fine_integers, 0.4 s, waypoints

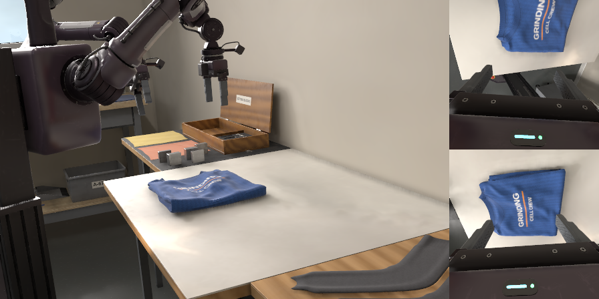R 478 -209 1102, 0 0 -100, -38 -92 0, 110. L 396 44 1085, -17 -40 -90, -35 -83 44, 110. Base. Camera -617 -1333 1307, 69 69 -22, 70 -71 -8
47796,-20872,110228,30810,-6095,8,11000,39565,4386,108519,26410,-5329,-1222,10965,0,0,0

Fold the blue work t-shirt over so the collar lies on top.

done
